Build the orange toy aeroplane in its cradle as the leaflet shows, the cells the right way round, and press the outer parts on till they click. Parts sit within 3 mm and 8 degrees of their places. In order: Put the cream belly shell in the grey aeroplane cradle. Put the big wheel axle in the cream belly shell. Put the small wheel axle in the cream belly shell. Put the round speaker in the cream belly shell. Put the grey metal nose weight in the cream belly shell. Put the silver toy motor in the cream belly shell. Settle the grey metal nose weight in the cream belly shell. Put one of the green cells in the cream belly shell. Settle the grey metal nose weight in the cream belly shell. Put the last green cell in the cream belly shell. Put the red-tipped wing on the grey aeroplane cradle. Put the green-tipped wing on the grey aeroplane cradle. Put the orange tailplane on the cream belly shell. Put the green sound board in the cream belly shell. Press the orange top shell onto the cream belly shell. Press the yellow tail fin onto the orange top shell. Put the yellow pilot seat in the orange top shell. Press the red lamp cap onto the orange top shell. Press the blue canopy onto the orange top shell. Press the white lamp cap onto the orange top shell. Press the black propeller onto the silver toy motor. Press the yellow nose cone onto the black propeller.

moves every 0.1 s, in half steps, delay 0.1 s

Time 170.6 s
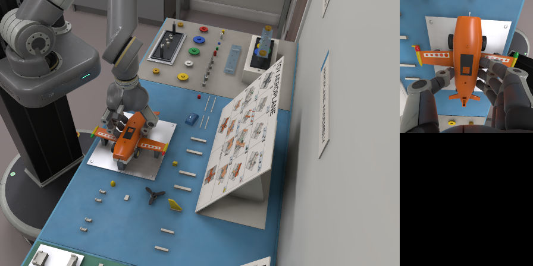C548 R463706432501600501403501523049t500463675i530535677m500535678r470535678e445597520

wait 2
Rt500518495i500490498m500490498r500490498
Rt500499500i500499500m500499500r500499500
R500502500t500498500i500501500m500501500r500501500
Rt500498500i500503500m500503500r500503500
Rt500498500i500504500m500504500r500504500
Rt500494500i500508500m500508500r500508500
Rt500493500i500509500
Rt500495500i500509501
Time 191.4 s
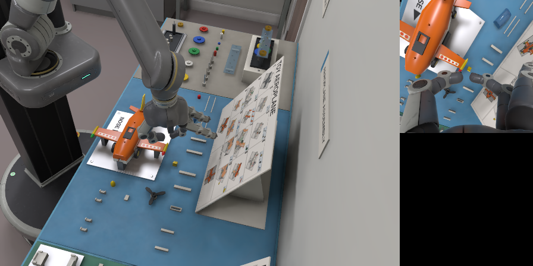C548 R491699415503599516590490543013t500481658i530622660m500517660r470625657e433577464

R517536473499408483500
R517542478499412483500
R513544487499422483500e516518465
R509544494498436484500e515516474
R504536501498460492500
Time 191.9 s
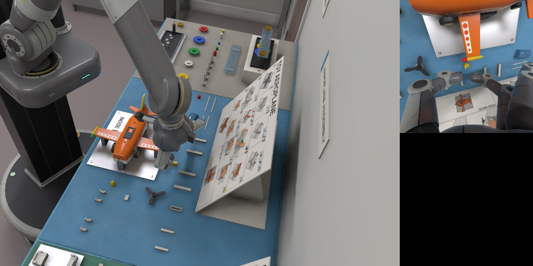C548 R495710411504598519536481591013t500481658i530622660m500517660r470625657e437581455

R502528501498484496500
R502516501499496497500
hold
hold
hold
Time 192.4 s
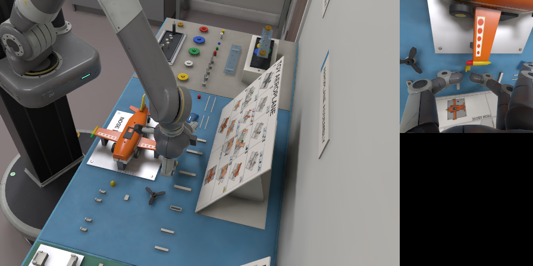C548 R496715411504598519523481595013t500481658i530622660m500517660r470625657e439584452

R502512504500498500500
R503526507500496500500
R503530507
R501526506
R501520503
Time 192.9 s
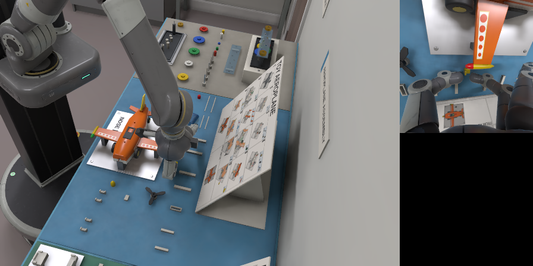C548 R496721412504598519521481596013t500481658i530622660m500517660r470625657e442586450

R501512503
R500506500
hold
R500500500
hold
Rt500504500i500503497m500495500
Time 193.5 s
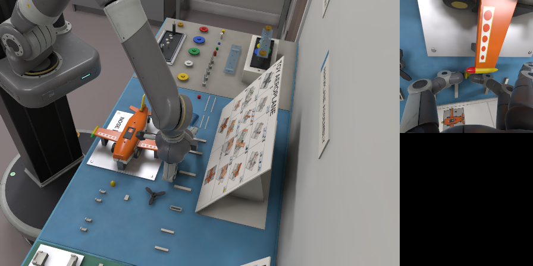C548 R496722412504598519521481596013t500481658i530622660m500517660r470625657e443587450

Rt500505500
Rt500505500m500495500
Rt500504500m500495500
Rt500504500m500495500
Rt500504500m500495500
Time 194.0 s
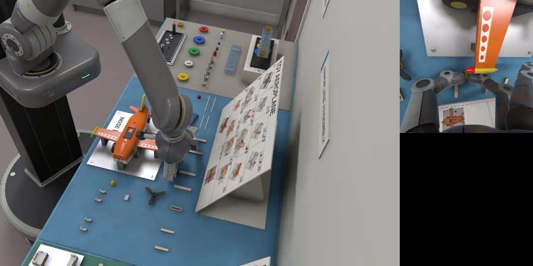C548 R496722413504598519521481596002t500486658i530621660m500511661r470625657e443587450

Rt500500499i500503497m500498498r500499501
Rt500501498i500501499m500495496r500495504
Rt500503496i500496503m500492494r500493506
Ri500493505m500493496r500493506
Rt500505498i500493505r500492506
Rt500504498i500496503r500492506
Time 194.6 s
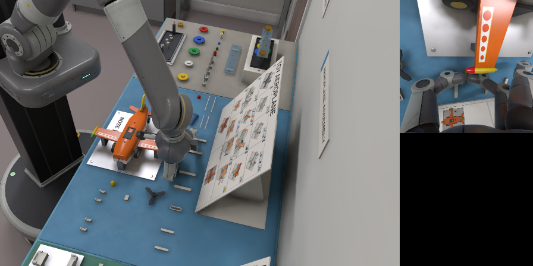C548 R496722413504598519521481596000t500487657i530610669m500509659r470617663e443587450

Ri500499500r500492506
Ri500501499m500493497r500492505
Ri500501499r500492505
R500498500500502500500r500492505
R500498500500504500500r500492504
